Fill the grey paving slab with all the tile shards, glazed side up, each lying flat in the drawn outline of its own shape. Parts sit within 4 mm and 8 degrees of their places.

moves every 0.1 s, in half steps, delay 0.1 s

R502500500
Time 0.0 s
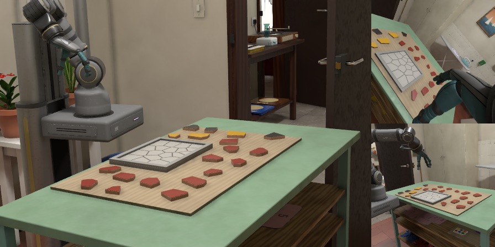C514 R413573689500600500593500462080t513490603i518589604m503590605e380528774

B500497499
B500489497
B499477494
B499465491
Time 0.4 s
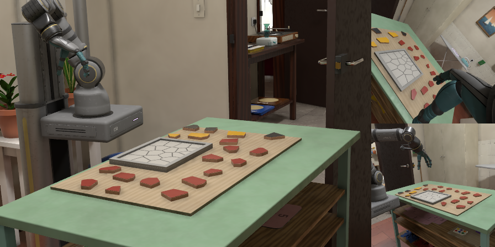C514 R412573688500600499592500462080t513490603i518589604m503590605e379528773

B498455488
B498447485
B498440483
B498434482
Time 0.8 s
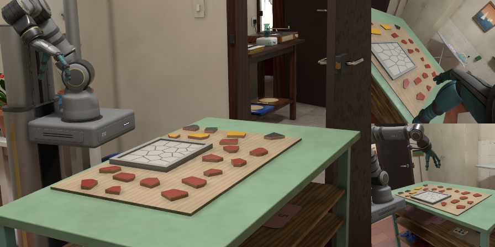C514 R400573669500600499591500458080t513490603i518589604m503590605e372528758

B497431481
B497430481
B497431481
B497434482
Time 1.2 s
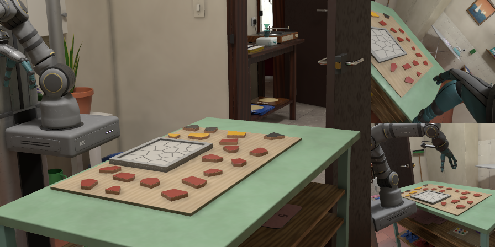C514 R381573643500600500589500453080t513490603i518589604m503590605e358528734

B497439483
B498446485
B499454488
B499464490
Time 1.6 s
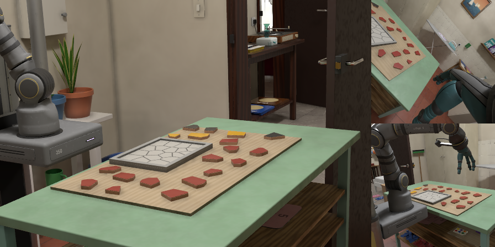C514 R364573622500600500586500449080t513490603i518589604m503590605e345528713

B499475493
B499487496
hold
hold
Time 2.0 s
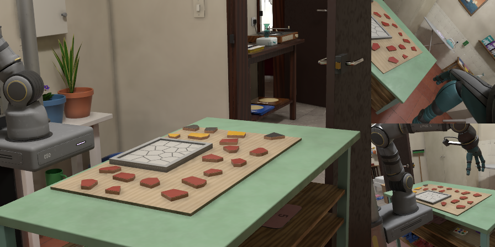C514 R357573614500600500585500448080t513490603i518589604m503590605e338528703

hold
hold
hold
Rm500499500
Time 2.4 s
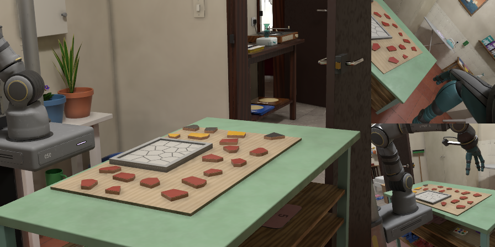C514 R358573615500600500585500448080t513490603i518589604m503590605e339528704

Ri498500500m500484499
Ri496500500m500463488
Ri496500500m501452468
Ri497500500m502463463
Rm502482472
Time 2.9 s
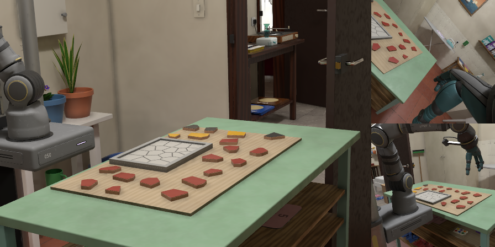C514 R358573615500600500585500448069t513490603i515589604m504554594e339528704

Rm501495487
Rm500498494
Rm500500495
R503498497
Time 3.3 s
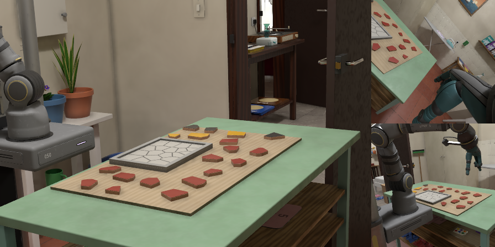C514 R358573615500600500585500448060t513489603i513589604m505536566e338528704

R509488492497504505500
R521472483494508510500
R539452473488514519500e544478503
R563434462483520524500e564472501
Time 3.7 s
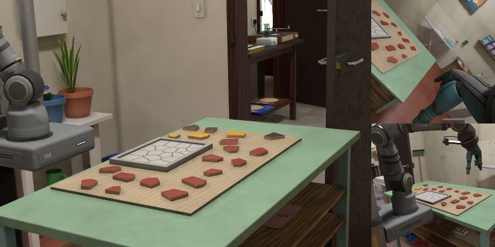C514 R358572614498600499585501447060t513489603i513589604m505537562e340528704

R592420452476524530500e585468498
R629416442470526533500
R668424435466526532500
R709448435465522528500
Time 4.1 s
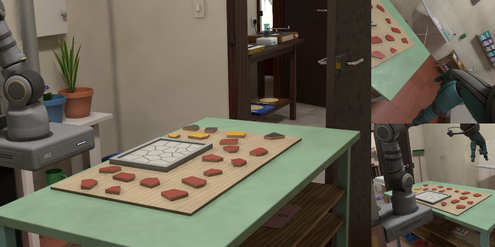C514 R369560607483598489577506437060t513489603i513589604m505537562e351523703

R746486437466516522500
R774532443470510515500e658512454
R793584455478504505500e656530444
R797638471489498494500e647546432
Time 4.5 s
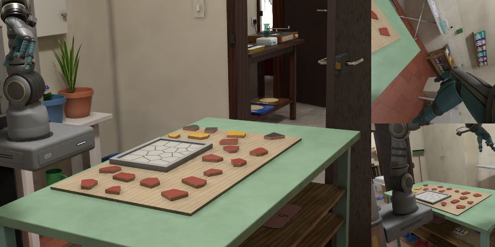C514 R403554596468591475569504428060t513489603i513589604m505537562e374521699

R786684490501494484500e633562424
R767714512511494473500e619574423
R737728535520494467500e600582425
R703724550529498463500e581584429
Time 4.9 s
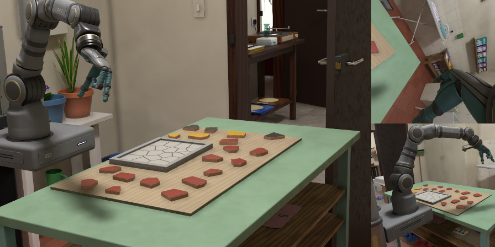C514 R448578593472592472570499428060t513489603i513589604m505537562e396529688

R669706562533500462500e564582435
R634676563535504464500e547574443
R603642560532506469500e533564454
R574602548525506474500e521548465
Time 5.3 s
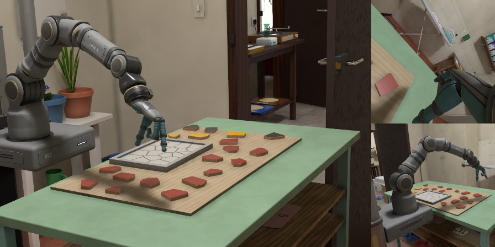C514 R477611601489598486570498428060t513489603i513589604m505537562e408542677

R546566533517504482500
R524534517510502490500
R510514508
hold
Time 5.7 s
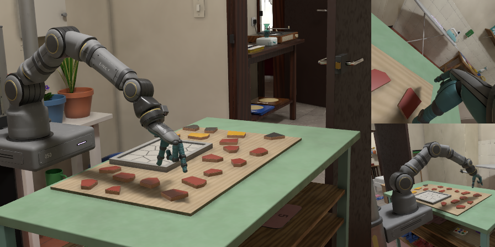C514 R487624608500600498568498426060t513489603i513589604m505537562e411548673

hold
hold
hold
R498514500t500505501i500496501
R498532500
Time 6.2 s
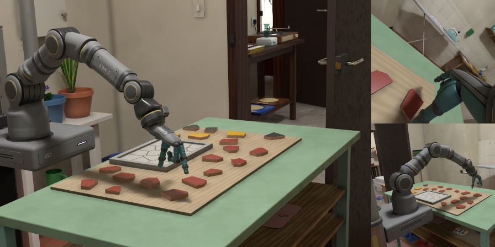C514 R488625608501600499567498426060t513490603i513589604m505537562e411549672

R498564500500500498500t500505501i500495501
R498586500
R498576500
hold
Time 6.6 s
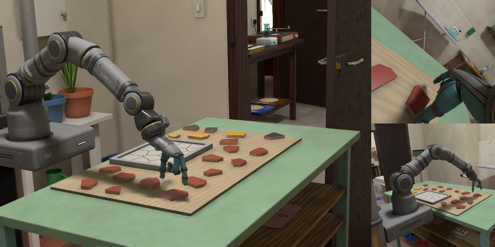C514 R487634609502600499567498426052t513495604i513583605m505537562e413552672

hold
hold
hold
hold
R500516502t500503500i500497500
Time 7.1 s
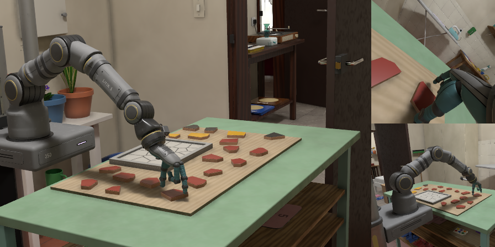C514 R487638609502600498567498426052t513495604i513583605m505537562e414554671

R499530504t500509500i500491500
Rt500512500i500488500
R498516502t500511500i500488500
Rt500501500i500498500
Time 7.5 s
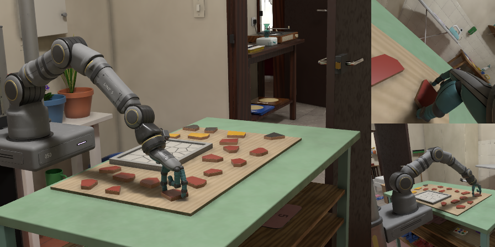C514 R487642609502600499567498426038t513504605i513573605m505537562e415556671

Rt500506500i500494500m500500499
R500498498t500510499i500490499m500500497
R500494498t500513499i500487499
R500484498t501513499i501487499m500500497
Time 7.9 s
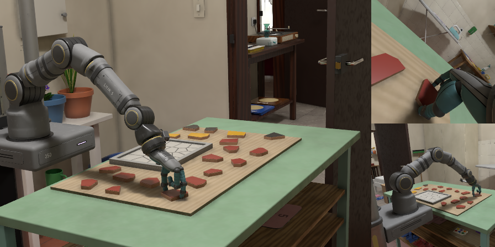C514 R487642609502600498567498426032t513508604i513569605m505537560e415556671

R498474502t501513499i501487499m500500497
R495456515500504500500
R489442535500510500500m500500497
R479434572500522502500
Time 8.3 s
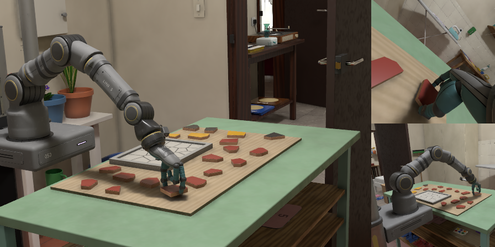C514 R487638610502600498567498426031t513508604i513568605m505537557e415554672

R468436607500534500500
R458454638500546500500m500500498
R451472654500552500500
R447486663500556500500
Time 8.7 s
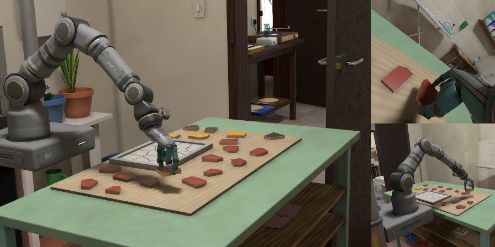C514 R483630626501600498553498415031t513508604i513569605m505537555e415543688

R446492665500556500500m500501498
R446494667500556500500
R446496667500556500500
R446498667498556500500
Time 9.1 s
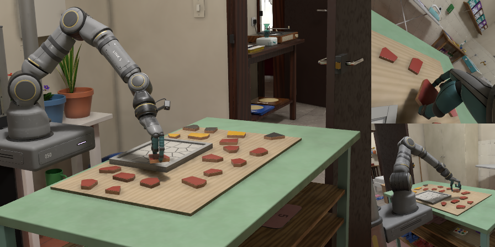C514 R475629652501600499527498404032t513508604i513568605m505538553e414538714

R446498667498556500500
R446500667498556502500
R448500667500556502500
R449508662500554502500
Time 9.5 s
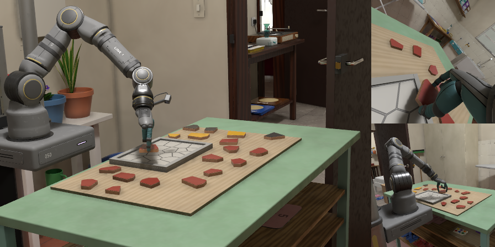C514 R467629677501600498498498400032t513508604i513568605m505538553e407538732

R451516654500550502500
R459530623500542502500
R470538590500530502500
R483534553500518502500
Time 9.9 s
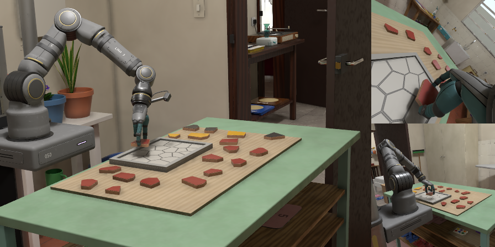C514 R460631700500600498472498404032t513508604i513568605m505538553e402540742

hold
hold
hold
hold
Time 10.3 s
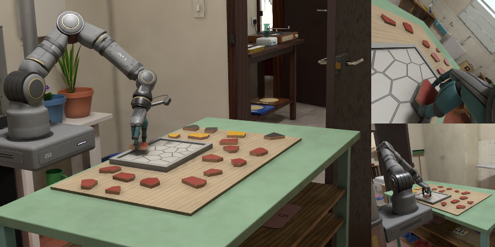C514 R459635705500600498467498406032t513508604i513568605m505538553e402543745

hold
hold
hold
R501498496
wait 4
R500502498500504500500
R500506498500508500500
